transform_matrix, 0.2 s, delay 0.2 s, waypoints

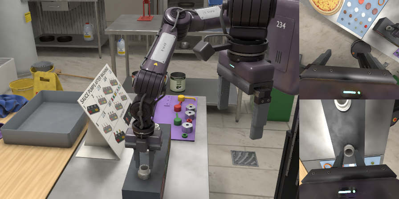R 552 -1 958, 0 0 -100, -90 44 -1, 33. L 456 345 1297, 0 0 -100, 0 -100 0, 110. Base. Camera 774 817 1601, -26 -86 -44, -96 29 -2
right matrix: -0.441 -0.898 0.004 0.552 -0.898 0.441 -0.004 -0.001 0.002 -0.005 -1.000 0.958; gripper: 0.033
left matrix: 1.000 0.000 -0.002 0.456 0.000 -1.000 -0.002 0.345 -0.002 0.002 -1.000 1.297; gripper: 0.110
base: 0.000 0.000 0.000

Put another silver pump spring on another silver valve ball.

right matrix: -0.437 -0.899 0.002 0.547 -0.899 0.437 -0.002 -0.016 0.001 -0.002 -1.000 0.980; gripper: 0.036
left matrix: 1.000 0.000 -0.001 0.456 0.000 -1.000 -0.001 0.345 -0.001 0.001 -1.000 1.296
